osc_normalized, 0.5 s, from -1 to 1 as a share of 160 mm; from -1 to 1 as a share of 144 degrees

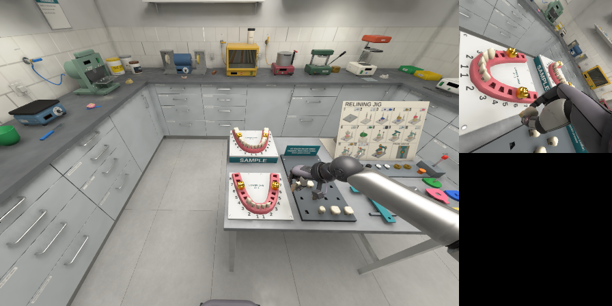R 485 -239 86, 0 -1 -100, 83 56 0, 9, tips 13 24 105, 13 52 106, 6 38 53, -8 35 48. Base. Camera 134 -1 566, 74 1 -67, 2 -100 0

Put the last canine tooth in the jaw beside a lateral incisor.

[-0.144, 0.382, -0.199, 0.001, -0.001, 0.103, 1.00, 0.000, 0.000, 0.000, 0.000, 0.000, 0.000, 0.000, 0.000, 0.000, -0.003, 0.006, -0.005, 0.000, 0.000, 0.000]
